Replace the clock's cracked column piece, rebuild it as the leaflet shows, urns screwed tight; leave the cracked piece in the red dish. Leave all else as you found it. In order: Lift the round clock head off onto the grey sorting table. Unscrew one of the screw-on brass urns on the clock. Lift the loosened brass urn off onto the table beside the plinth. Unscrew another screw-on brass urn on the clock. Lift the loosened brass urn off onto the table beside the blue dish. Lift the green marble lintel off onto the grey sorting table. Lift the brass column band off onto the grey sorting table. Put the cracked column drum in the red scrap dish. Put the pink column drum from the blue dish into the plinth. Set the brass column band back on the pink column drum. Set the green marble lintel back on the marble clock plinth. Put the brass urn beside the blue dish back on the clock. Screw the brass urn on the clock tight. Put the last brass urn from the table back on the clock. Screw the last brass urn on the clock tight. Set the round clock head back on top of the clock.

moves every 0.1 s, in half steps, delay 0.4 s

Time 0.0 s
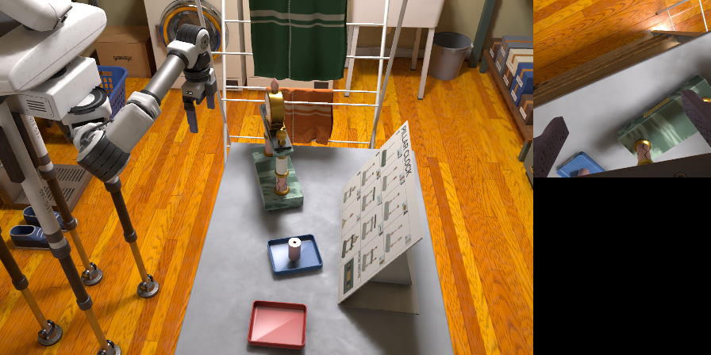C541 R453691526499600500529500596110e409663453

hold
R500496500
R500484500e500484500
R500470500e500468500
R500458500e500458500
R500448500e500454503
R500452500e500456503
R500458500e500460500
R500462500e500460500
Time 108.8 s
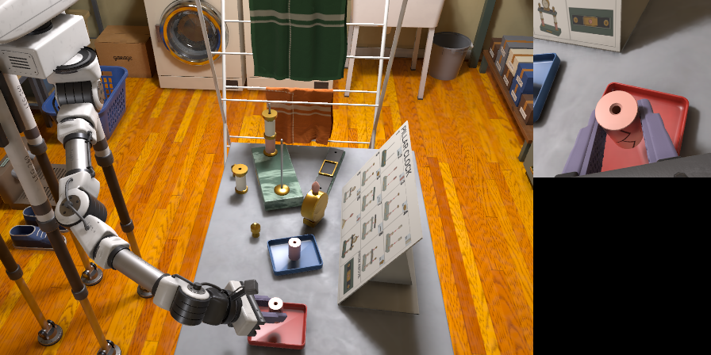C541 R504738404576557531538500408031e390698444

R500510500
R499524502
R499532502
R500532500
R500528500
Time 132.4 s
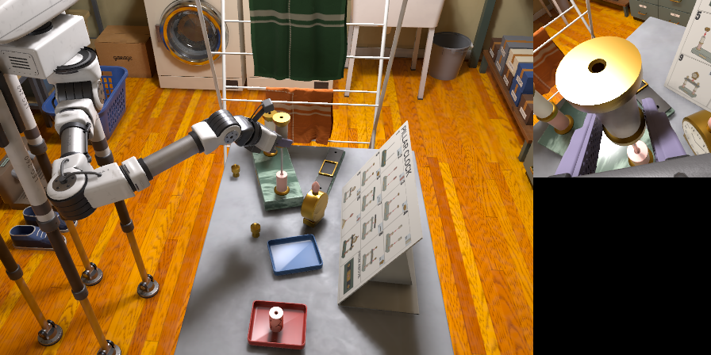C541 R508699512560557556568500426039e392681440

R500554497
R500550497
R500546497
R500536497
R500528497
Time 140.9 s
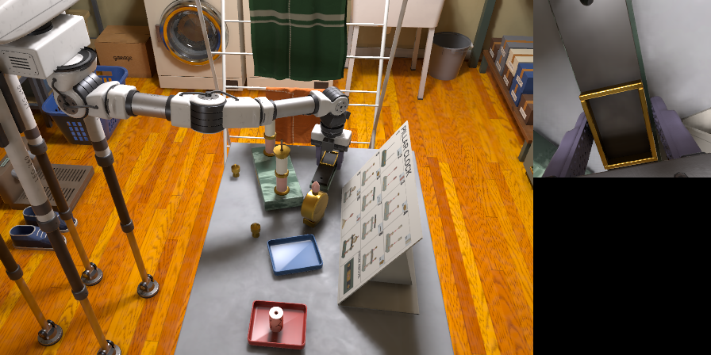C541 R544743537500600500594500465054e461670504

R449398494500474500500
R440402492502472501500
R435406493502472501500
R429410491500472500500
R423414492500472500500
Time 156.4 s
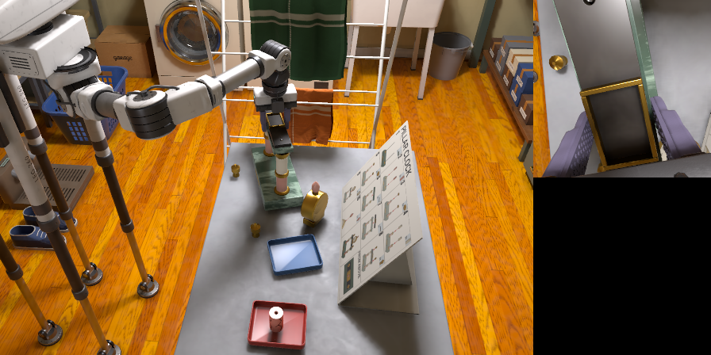C541 R502704532499600507598500517054e435646466

hold
R498500499
R498506499
R498512499
R500514497
hold
R500502497
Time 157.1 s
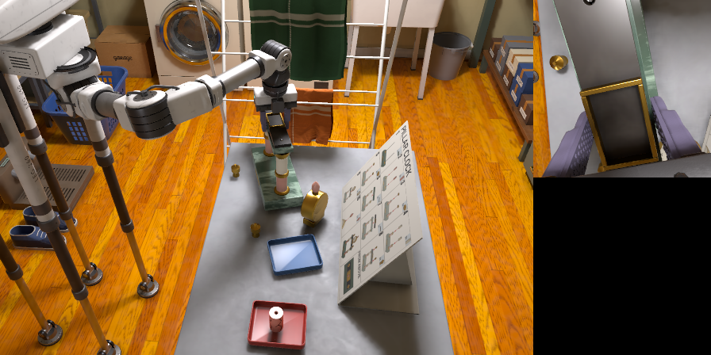C541 R502704532499600507598500517054e436647466

hold
hold
R498500499
R498502499498500499522
hold
R500500497
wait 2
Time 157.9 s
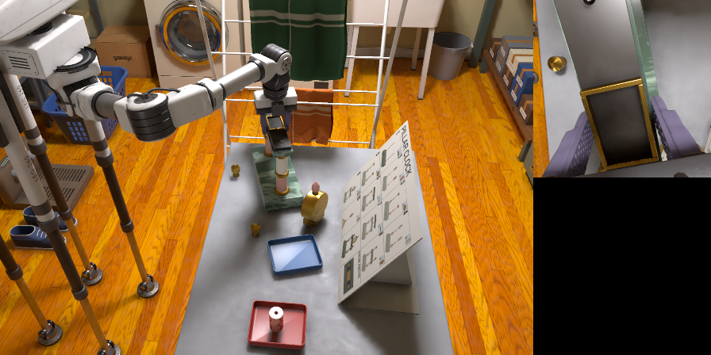C541 R502706532499600508598500517054e436648466

hold
hold
hold
hold
hold
R502502501
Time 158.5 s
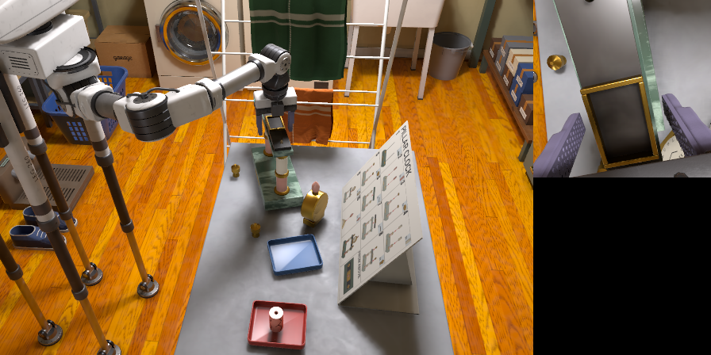C541 R502706531499600507598500517076e436647466

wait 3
R499486502
R499468502
R500450497500498500500
R497440490499494502474
R490436467499482502500
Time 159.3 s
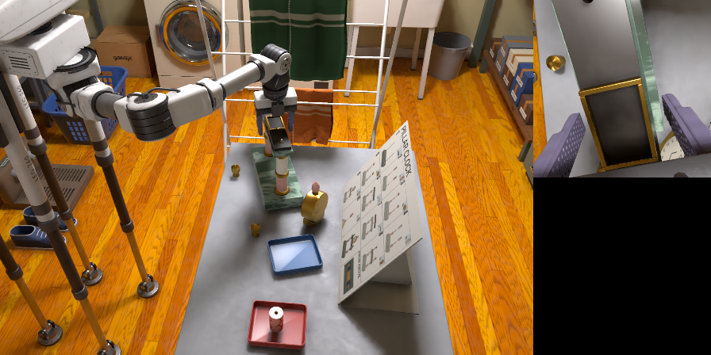C541 R502705531499600507598500517076e436647466

R482438441498472499500
R477452415498466499500
R472472401497464500500
R473498397497464500500
R473518397497464498500
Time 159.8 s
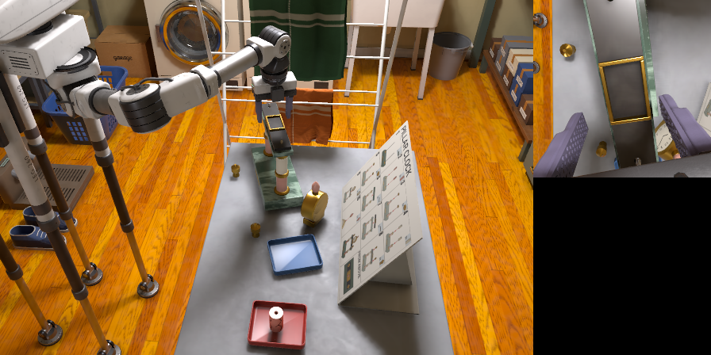C541 R501690525498600506596500529056e431641464

R472540401497464498500
R474558409497464500500
R479574421497464500500
R483584429498462499500
R485592441497462498500
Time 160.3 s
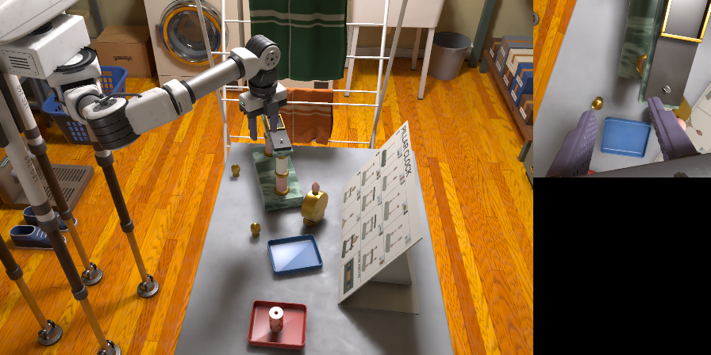C541 R493690498498600504581499559050e416646452

R488598450497464498500
R491598463497466498500
R492592471498470499500
R496570482498476499500
R499546492498484499500
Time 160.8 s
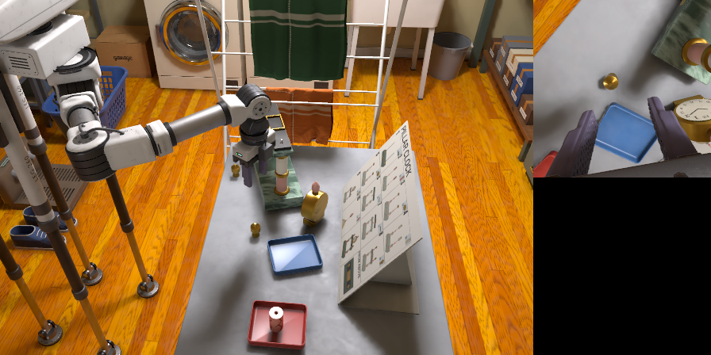C541 R488713480499600501555500583050e406659444

R500522497
hold
hold
hold
R500514500
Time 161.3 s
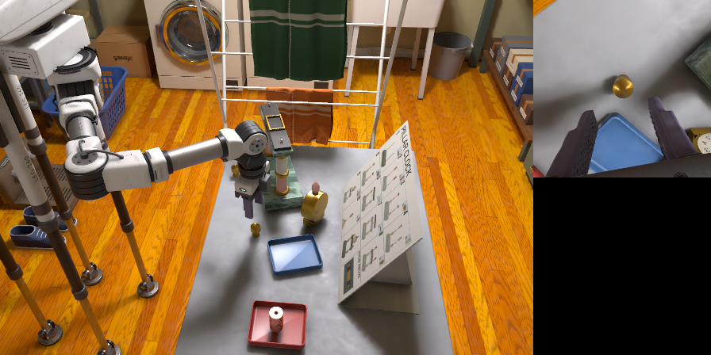C541 R487730476500600500539500592050e403668443

R502532501
R504552501
R504564501501500498500
R503570500
R500566500
R500554500
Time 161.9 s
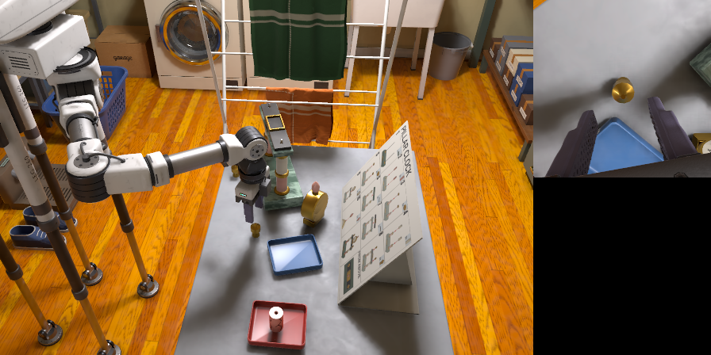C541 R488736476500600500539500592050e404670443

R500540500
R500520500
hold
R500500500
R500500500500500500460
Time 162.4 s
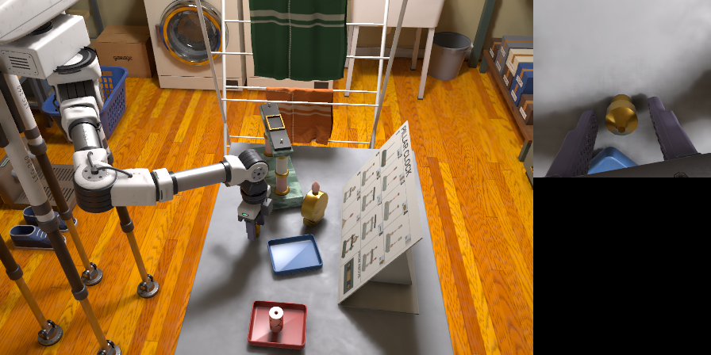C541 R488751476500600501539499592050e404678444

R500500500500500500460
R500500500500500500460
R500500500500500500460
R500500500500500500469
hold
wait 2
